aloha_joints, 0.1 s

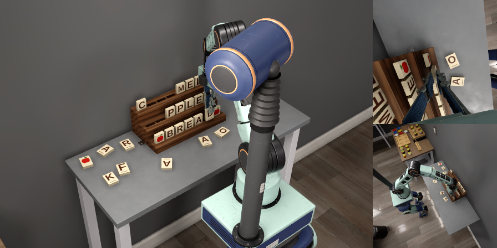R joints 14 39 -13 91 11 51 58, 529 -215 96, 0 1 -100, -100 -2 0, 11. Torso joints 383. Base. Camera -667 789 1245, 63 -47 -62, -59 -80 0
[0.253, 0.677, -0.224, 1.585, 0.188, 0.899, 1.007, 0.08, 0.383, 0.000, 0.000, 0.000]

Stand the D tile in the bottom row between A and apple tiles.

[0.247, 0.689, -0.226, 1.540, 0.187, 0.933, 1.018, 0.00, 0.383, 0.000, 0.000, 0.000]
